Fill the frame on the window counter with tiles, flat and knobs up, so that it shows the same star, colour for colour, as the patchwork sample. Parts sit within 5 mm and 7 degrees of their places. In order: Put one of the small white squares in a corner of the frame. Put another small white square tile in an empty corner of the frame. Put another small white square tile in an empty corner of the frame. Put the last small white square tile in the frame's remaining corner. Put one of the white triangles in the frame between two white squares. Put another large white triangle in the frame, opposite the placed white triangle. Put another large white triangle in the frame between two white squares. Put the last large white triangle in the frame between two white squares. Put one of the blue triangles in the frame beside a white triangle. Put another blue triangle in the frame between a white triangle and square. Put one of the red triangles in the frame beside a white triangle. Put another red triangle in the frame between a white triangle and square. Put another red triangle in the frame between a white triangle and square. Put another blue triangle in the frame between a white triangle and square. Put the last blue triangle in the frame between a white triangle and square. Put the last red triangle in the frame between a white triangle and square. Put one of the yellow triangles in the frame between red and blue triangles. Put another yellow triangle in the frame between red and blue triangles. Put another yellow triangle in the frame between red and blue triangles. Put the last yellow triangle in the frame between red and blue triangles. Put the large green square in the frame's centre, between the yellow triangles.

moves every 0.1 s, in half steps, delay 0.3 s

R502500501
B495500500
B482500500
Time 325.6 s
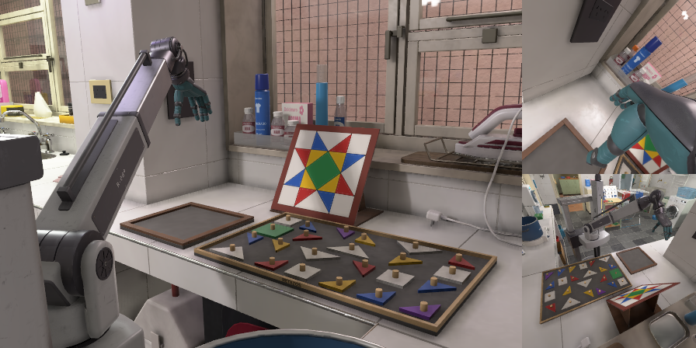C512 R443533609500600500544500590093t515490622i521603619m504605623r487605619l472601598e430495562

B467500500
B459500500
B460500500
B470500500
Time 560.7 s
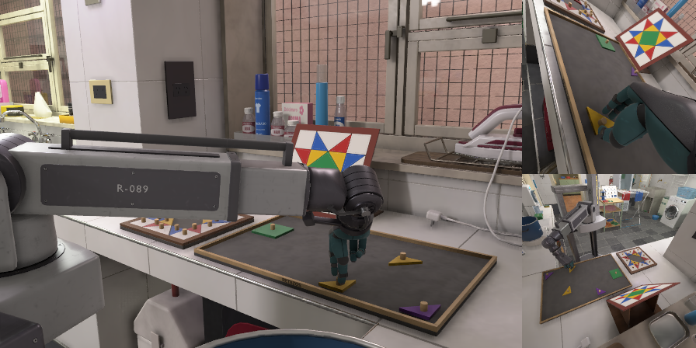C512 R535599469500600500503500600018t515532622i524566623m506564623r492532578l482532570e514546438

Rt500505500i500496500m500495500
Rt500505500i500496499m500495500
Rt500500499i500499500m500494500
Rt501505498i499498500m500498499r500499499l501500499
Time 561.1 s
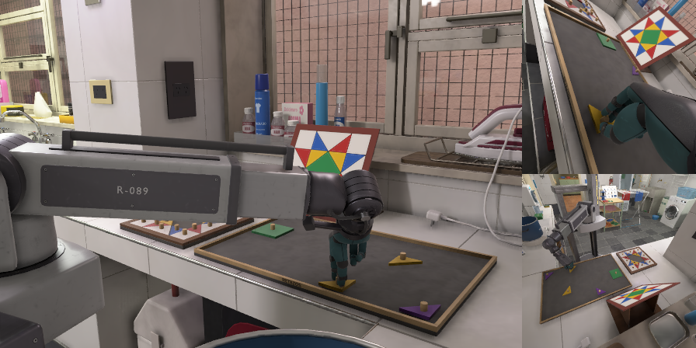C512 R535600469500600500503500600007t515537623i524561623m506557623r492532578l482532570e514547438

Rt501506497r500499496l501500497
Rt501507498i499497499l501499496
Ri500496499m500499499r500499496l501499496
Rr500499496
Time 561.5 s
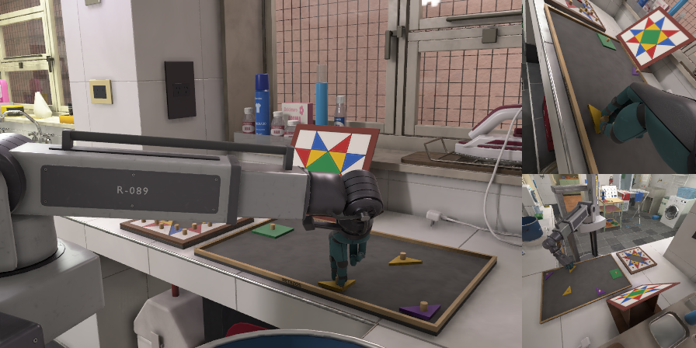C512 R535600469500600500503500600005t515538622i524561623m506555623r492531577l482532569e514547438

R501498503t500505498m500498499r500499496l501500498
R501484503
R499466502
R498458506
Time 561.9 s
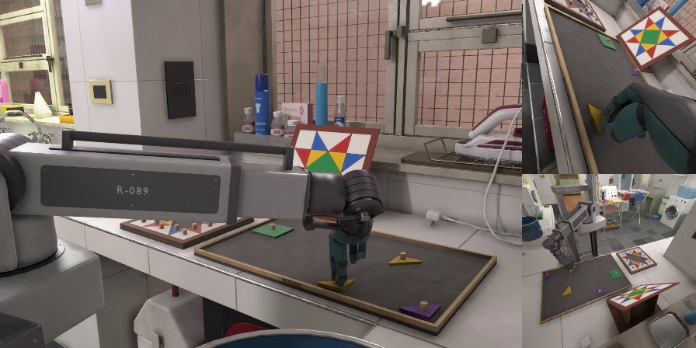C512 R535600469500600500503500600004t515539622i524561623m506555623r492530572l483531564e514547438

R495462511
R488472526
R479484541
R467492559
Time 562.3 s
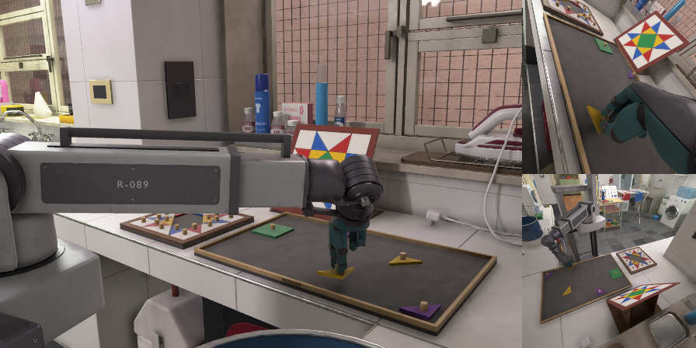C512 R534592470500600500503500600003t514539622i524561622m506555623r492530571l483531564e513540439

R458498573t502504499
R451500581
R446500584
R444500585
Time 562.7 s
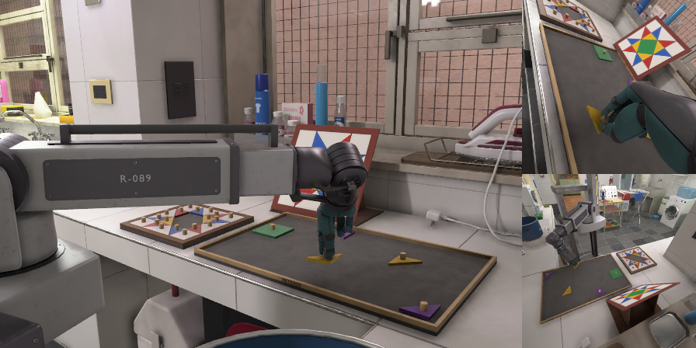C512 R527590482500600500503500600003t514539622i524561622m506555623r492530571l483531564e507538448

R442500585
R441500582
R437500581
R435500580
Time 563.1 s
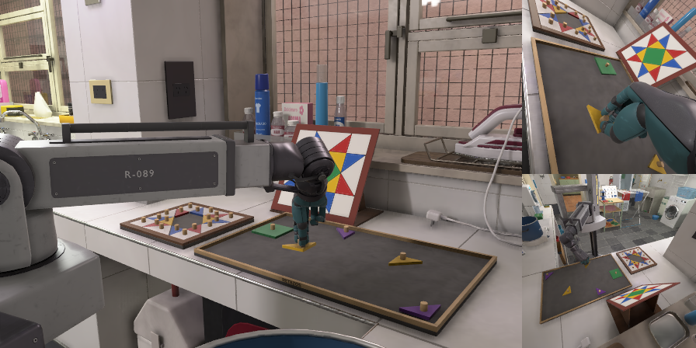C512 R515590500500600499503501600004t515539622i524561622m506555622r492530571l483531564e495538463

R436500578
R434500576
R431500573i499495499m501500500
R429500572
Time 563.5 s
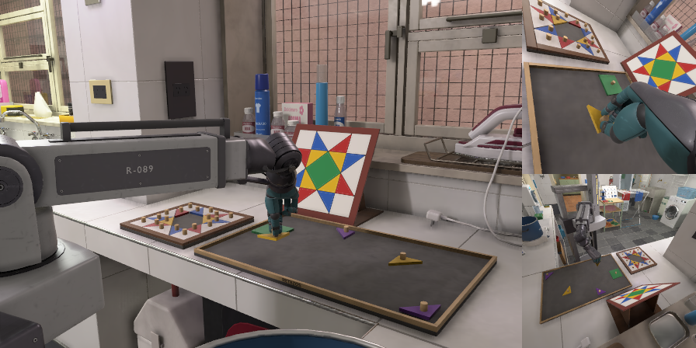C512 R501589518500600499503501600004t515539622i524561622m506555622r492530571l483531564e483538477

R429502572
R428502570
R427500567
R425500567
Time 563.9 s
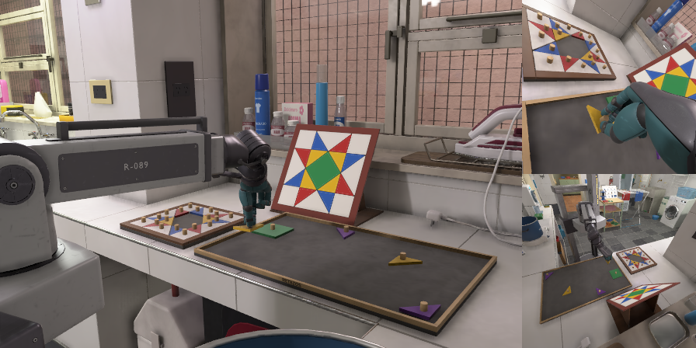C512 R485590534500600499503501600004t515539622i524560622m507555622r492530571l483531564e470538490

R423500564
R420500561
R421500559
R426504554
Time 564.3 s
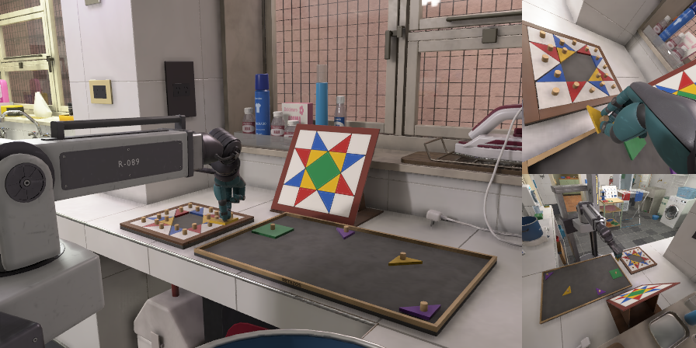C512 R467590549500600499503501600004t515539622i524560622m507555622r492530571l483531564e456538501

R434510549
R444514539
R457514529
R471512518
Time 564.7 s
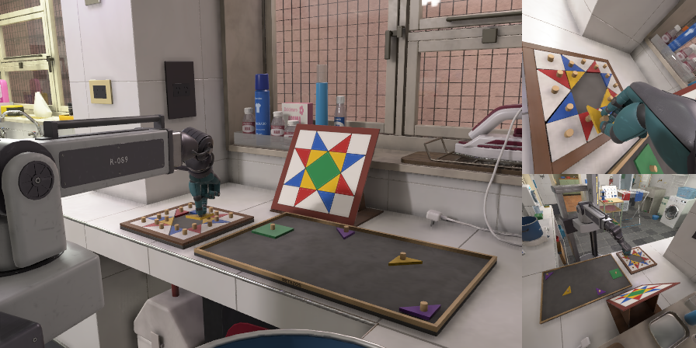C512 R451591561500600499503501600004t515539622i524560622m507555622r492530571l483531564e443539511

R484508512
R492504506
R499502502
hold
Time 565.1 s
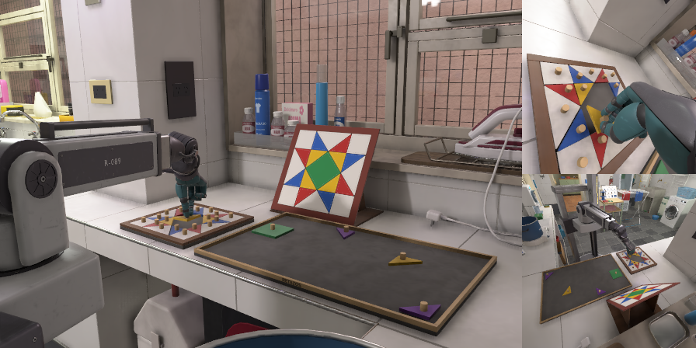C512 R443593565500600500503500600004t515539622i524560622m507555622r492530571l483531564e437541515

hold
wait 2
R504500499
hold
hold
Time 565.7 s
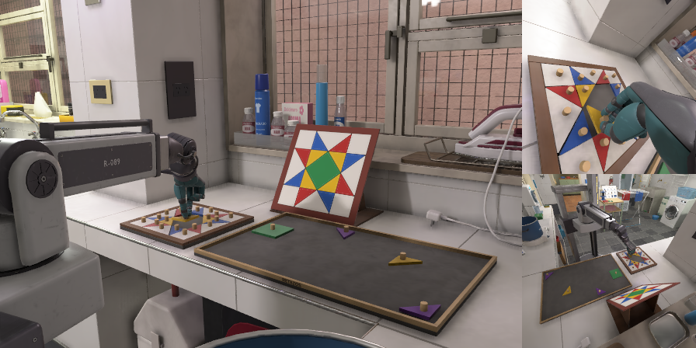C512 R443593565500600500503500600004t515539622i524560622m507555622r492530571l483531564e437541515

hold
R504508501500508500500
R504516501500514500500
R502518501500510500500
R502516501
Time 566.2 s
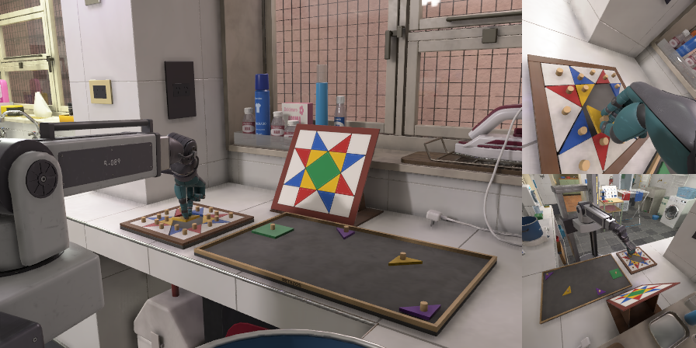C512 R443594565500600500504500600004t515539622i524560622m507555622r492530571l483531564e437542515

R502514501
R502514501
R501510498
R501506496
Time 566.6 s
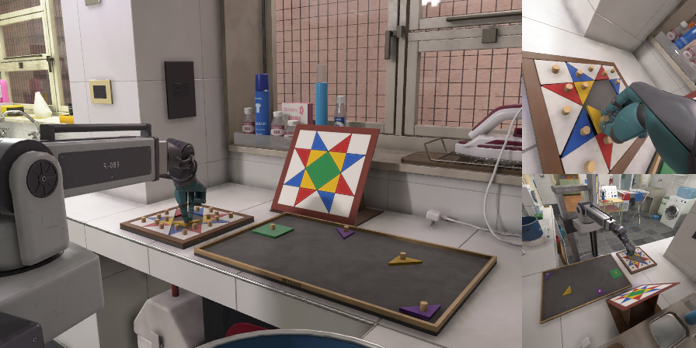C512 R443597565500600500510500600004t515539622i524560622m507555622r492530571l483531564e436545515

R501504496
R503504497i499497499
R503502499t501501500i500499500
Rt500499500i500501500r500500499
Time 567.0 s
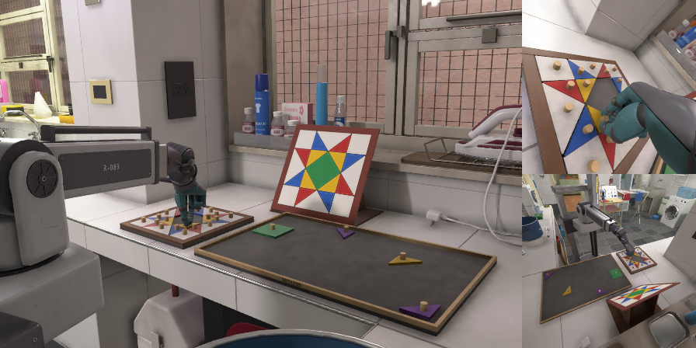C512 R443599565500600500510500600004t515539622i524560622m507555622r492530571l483531564e435546514

Rm500501500r500500499
Rt500499500i500501500m500502500r499500500
Rt500499500i500501500r499500500
Rt500497500i500503501m500504500r500500499
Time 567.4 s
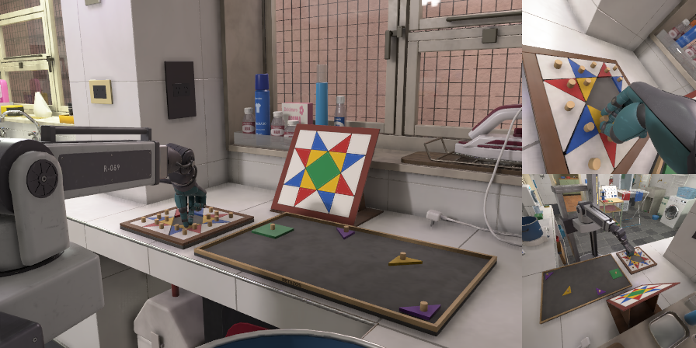C512 R443600564500600500510500600005t515538623i525561623m507555622r492530571l483531564e436546514

Rt500493499i499506500m500508500r500500502l500500502
Rm500508500r500501503
Rt500496500i499501500l500501504
Ri500498499r500501503l500502504
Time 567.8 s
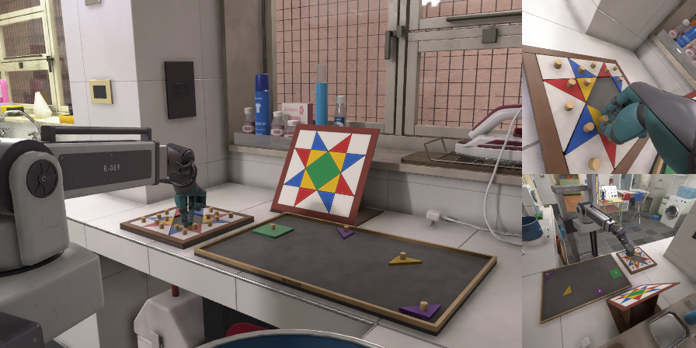C512 R443600564500600500510500600011t515535622i525564623m507558622r492530572l483531564e435546514

Rr500501503l500501502
Ri500499500l500501502
Rl500500502
Rl500500502
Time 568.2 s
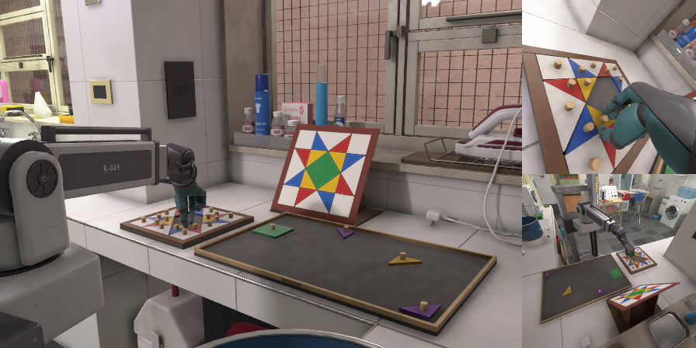C512 R443600564500600500510500600020t515530622i524565623m507565622r492531576l482532568e435546514

hold
Rl500500501
R502498501t500499500i500501500m499501501
R502486501
R503474499m500501500
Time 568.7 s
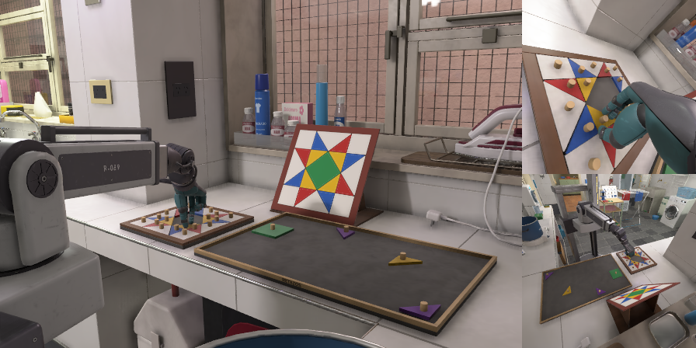C512 R443600564500600500510500600020t515530622i524565623m507565622r492532578l482532570e435546514

R505468497
R512468495500502500500
R527476487500504500500
R544486480500506500500
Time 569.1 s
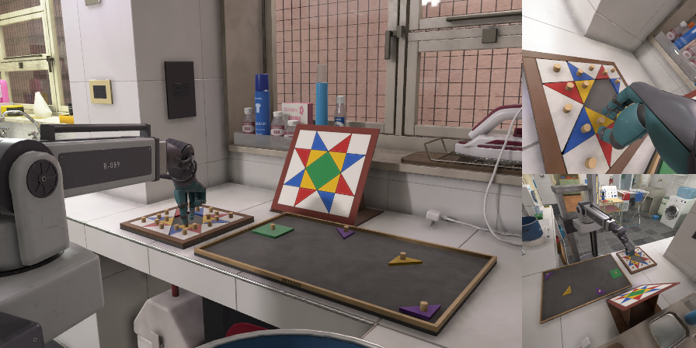C512 R444595564500600500510500600022t515529622i524566623m506566623r492532578l482532570e436542514

R561494473500508500500
R576500465500510500500
R586502460500510500500
R592500455500512500500
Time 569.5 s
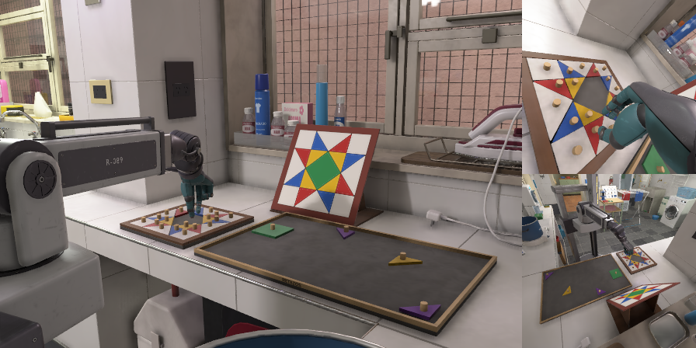C512 R453591560500600500514500599022t515529622i524566623m507566623r492532578l482532570e442539510

R593500456498514499500
R593500456498512499500
R593502456498512499500
R593502456498514499500
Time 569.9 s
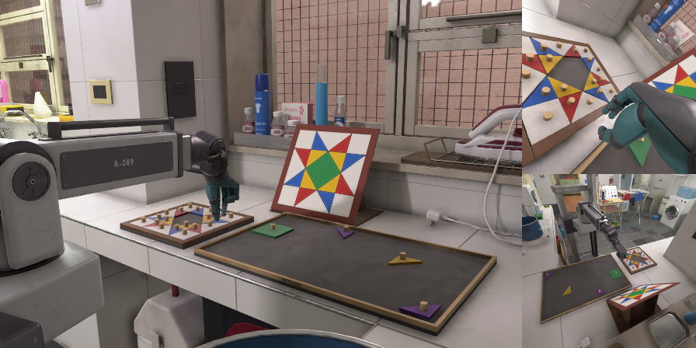C512 R472591550500600500523500597022t515529622i524566623m507566623r492532578l482532570e456539502

R592500455501512498500
R592500455501512498500
R593500456498514499500
R593500458498514499500
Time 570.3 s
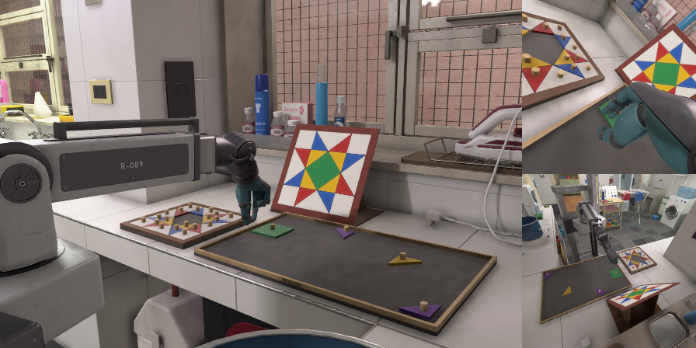C512 R493591540499600501532500595022t515529622i524566623m507566623r492532578l482532570e471539495

R593500458499512497500
R591500457499512497500
R592502455498512499500
R593502456498512499500
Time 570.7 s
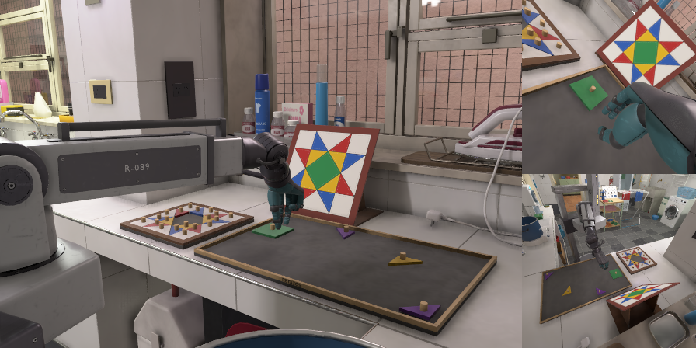C512 R513591530500600500541500591022t515529622i524566623m507566623r492532578l482532570e486539488

R593500458501514498500
R591500457501514498500
R591500457498512499500
R591500457498512499500
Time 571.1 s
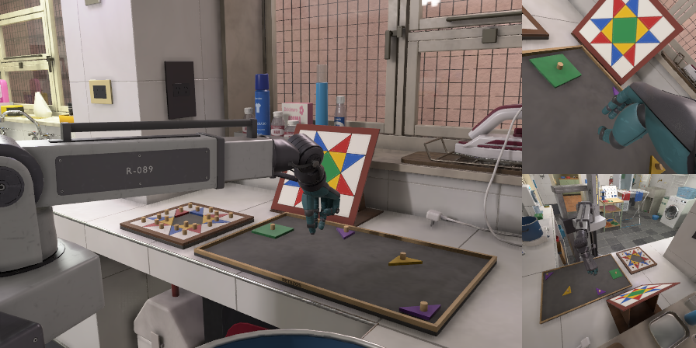C512 R534591520499600500550500587022t515529622i524566623m507566623r492532578l482532570e502539482

R591500457501512498500
R591500457501512498500
R584504459499512497500
R574510465499512497500
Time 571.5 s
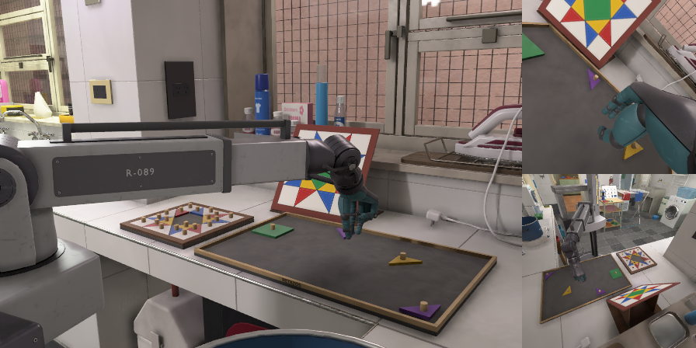C512 R554591510499600500558500582022t515529622i524566623m507566623r492532578l482532570e519540475

R561516473498510499500
R549518478500506500500
R532516485501504498500
R519512491
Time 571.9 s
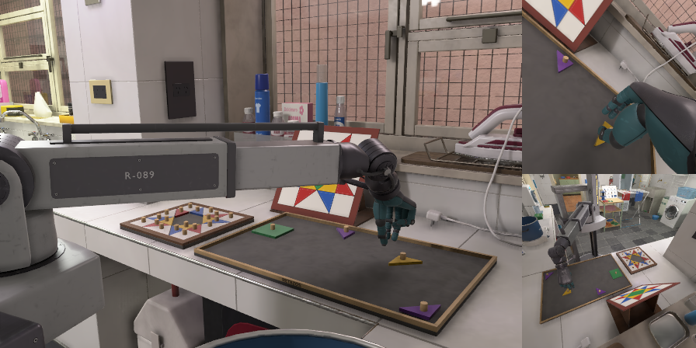C512 R571593501499600500564500577022t515529622i524566623m507566623r492532578l482532570e533541470

R509506497498502499500
hold
hold
hold
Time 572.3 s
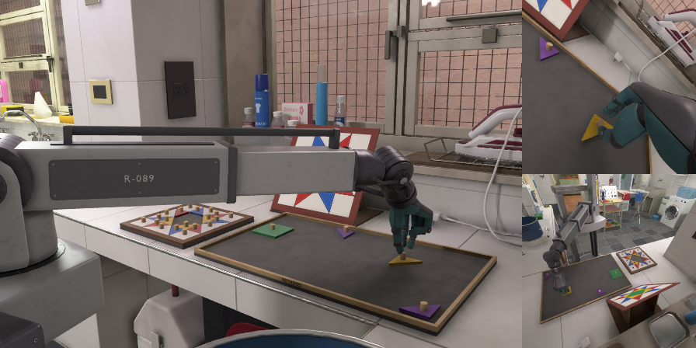C512 R576596499500600500566500575022t515529622i524566623m507566623r492532578l482532570e538544468

hold
R497500503
hold
hold
hold
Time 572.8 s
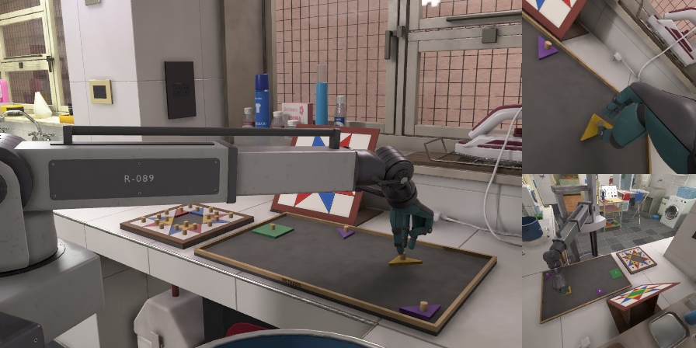C512 R576596499500600500566500575022t515529622i524566623m507566623r492532578l482532570e537544468

R498510499
R499520497t500503500i500497500m500499500
R500520500t500506500i500494499m500495500
R499516502i500494499
Rt500505500i500496499m500495500
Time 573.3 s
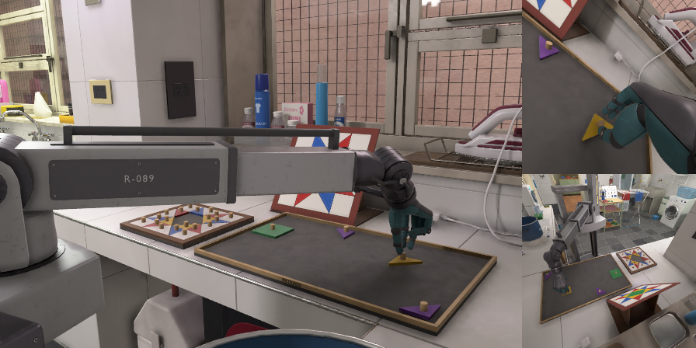C512 R576598499500600500566500575022t515529622i524566623m507566623r492532578l482532570e537545468

Rt500504500m500495500
Rt500505500m500495500
Rt500503500m500495500
Rt500500499m499500500
